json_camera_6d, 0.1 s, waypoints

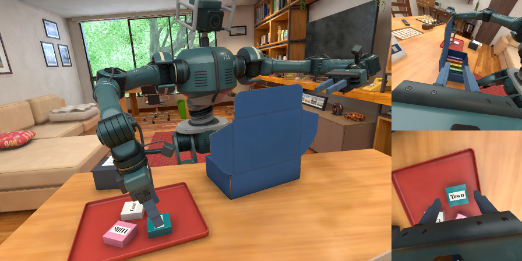R -94 185 520, 32 89 33, 26 25 -93, 78. L 421 -134 726, -87 44 -22, -36 -26 90, 32. Base. Camera 377, -7 -96 -29
{"right": {"position": [-0.094, 0.185, 0.520], "rotation": [0.910, -0.386, 0.152, 0.262, 0.252, -0.932], "gripper": 0.078}, "left": {"position": [0.421, -0.134, 0.726], "rotation": [-0.342, -0.859, -0.381, -0.358, -0.256, 0.898], "gripper": 0.032}, "base": [0.000, 0.000, 0.000]}

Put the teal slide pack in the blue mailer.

{"right": {"position": [-0.091, 0.199, 0.523], "rotation": [0.907, -0.388, 0.161, 0.272, 0.248, -0.930], "gripper": 0.078}, "left": {"position": [0.421, -0.134, 0.725], "rotation": [-0.342, -0.859, -0.381, -0.358, -0.256, 0.898], "gripper": 0.032}, "base": [0.000, 0.000, 0.000]}
